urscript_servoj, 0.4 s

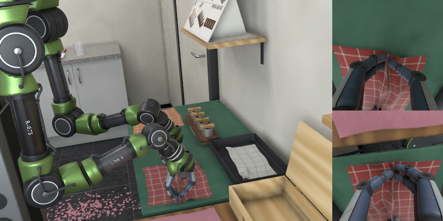R joints -15 -9 113 -11 -66 -163, 457 -140 16, -1 0 -100, -100 2 1, 2, tips 0 4 142, 12 25 146, -12 20 146. L joints -26 -4 109 -18 -68 -153, 464 67 16, 0 0 -100, 100 0 0, 4, tips 0 10 144, 12 -10 145, -12 -14 145. Torso joints 627. Base. Camera 308 -1084 695, 12 92 -37, 98 -17 -10
servoj([-0.2618, -0.1615, 1.9809, -0.1940, -1.1542, -2.8473]) # right
rq_move(251) # right
set_thumb([0.000, 0.004, 0.142]) # right
set_index([0.012, 0.025, 0.146]) # right
set_middle([-0.012, 0.020, 0.146]) # right
servoj([-0.4566, -0.0784, 1.8987, -0.3067, -1.1932, -2.6675]) # left
rq_move(246) # left
set_thumb([0.000, 0.010, 0.144]) # left
set_index([0.012, -0.010, 0.145]) # left
set_middle([-0.012, -0.014, 0.145]) # left
set_torso([0.627])
set_base([0.000, 0.000, 0.0000])

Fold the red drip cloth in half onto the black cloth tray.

servoj([-0.2605, -0.1631, 1.9766, -0.1936, -1.1432, -2.8472]) # right
rq_move(255) # right
set_thumb([0.000, 0.005, 0.141]) # right
set_index([0.012, 0.020, 0.145]) # right
set_middle([-0.012, 0.019, 0.145]) # right
servoj([-0.4659, -0.0922, 1.9267, -0.3158, -1.1994, -2.6605]) # left
rq_move(198) # left
set_thumb([0.000, 0.024, 0.146]) # left
set_index([0.012, -0.022, 0.146]) # left
set_middle([-0.012, -0.022, 0.146]) # left
set_base([0.000, 0.000, -0.0002])
